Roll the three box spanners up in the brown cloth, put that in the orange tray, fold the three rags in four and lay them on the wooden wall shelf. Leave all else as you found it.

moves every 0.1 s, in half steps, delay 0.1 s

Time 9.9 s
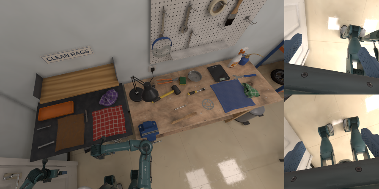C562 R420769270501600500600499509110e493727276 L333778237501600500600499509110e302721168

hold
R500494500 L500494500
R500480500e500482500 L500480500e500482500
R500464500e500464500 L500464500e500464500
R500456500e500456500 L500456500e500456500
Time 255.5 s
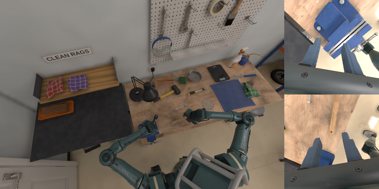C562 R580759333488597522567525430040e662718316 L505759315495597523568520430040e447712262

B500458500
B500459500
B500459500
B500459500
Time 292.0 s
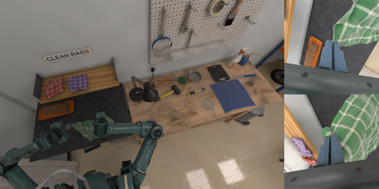C562 R425705321473580554508558419002e507696293 L375705309500580560528558423002e311689251

B546517495
B537513495
B524509497
B510504499
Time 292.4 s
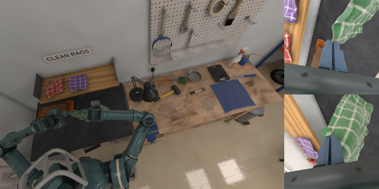C562 R416706339475580554507557418002e497696310 L366705328501580560527557423002e300689272

hold
hold
hold
hold
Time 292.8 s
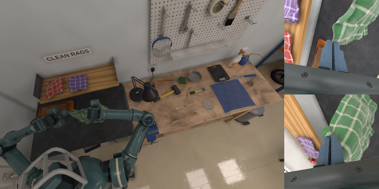C562 R416705339474580555507558419002e496696312 L366705328501580560527558423002e298689274

hold
hold
hold
hold
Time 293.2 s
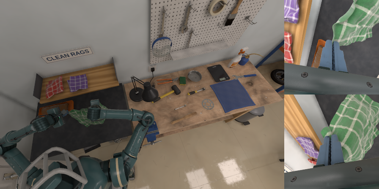C562 R415705339474580554507558419002e496696312 L366705328501580560527558423002e298689274

hold
hold
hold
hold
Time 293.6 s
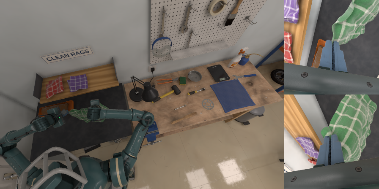C562 R415705339474580554507558419002e496696312 L366705328501580560527558423002e298689274

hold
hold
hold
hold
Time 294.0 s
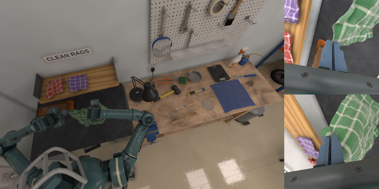C562 R415705339474580554507558419002e496696312 L366705328501580560527558423002e298689274

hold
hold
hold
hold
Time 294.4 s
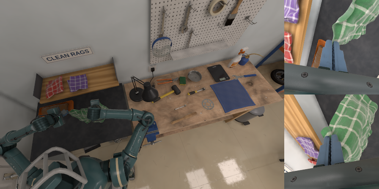C562 R415705339474580554507558419002e496696312 L366705328501580560527558423002e298689274

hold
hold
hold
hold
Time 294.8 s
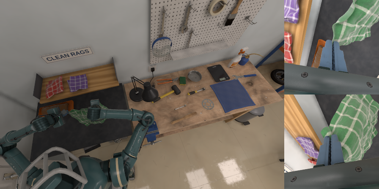C562 R415705339474580554507558419002e496696312 L366705328501580560527558423002e298689274

R499504498498500500500 L499504498498500500500
R497510495496500499500 L495510495496500499500
R496520493494498499500 L490520491494500500500
R494528490490496498500 L487528486492500500500
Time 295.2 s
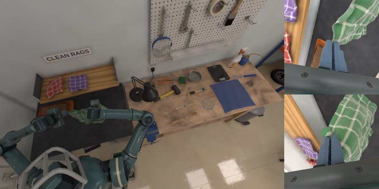C562 R415707338475581553508556418002e495697313 L365707327501581558527556422002e298690274

R494532490489498495500 L485532484490500500500
R493532488489498495500 L484532484488500499500
R491532487489496495500 L484532484488502499500
R493532488490496498500 L484532484488502499500
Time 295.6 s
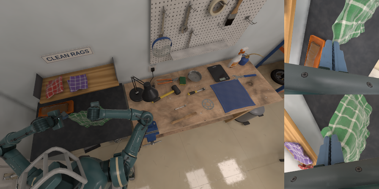C562 R413714336476586546511549414002e494699314 L361713324502586552527549417002e295693273

R493534488488496497500 L484532484488500499500
R495534488489496495500 L484532484488500499500
R493532488489496495500 L485532484490500500500
R493528488490498498500 L485530484490500500500
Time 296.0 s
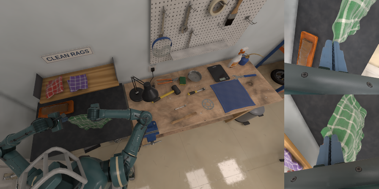C562 R412721333477590538515542410002e493702315 L358721320503590544527542413002e291697271

R496520491492498498500 L490522489492500498500
R499512496 L493512494494500499500
R499506498 L497506497
R500502500498500500500
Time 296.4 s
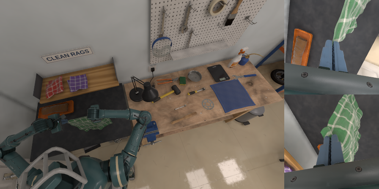C562 R411725332478592534517537409002e492704316 L356725318504592539528537411002e289700269

R500500500
R500500500
hold
hold
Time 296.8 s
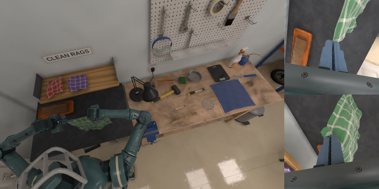C562 R411725332478592533517537409002e492704316 L356725318504592539528537411002e289700269

hold
hold
hold
hold
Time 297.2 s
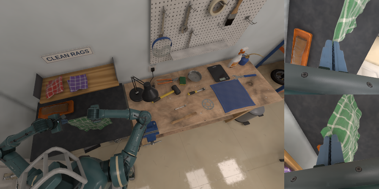C562 R411725332478592533517537409002e492704316 L356725318504592539528537411002e289700269

hold
hold
hold
hold
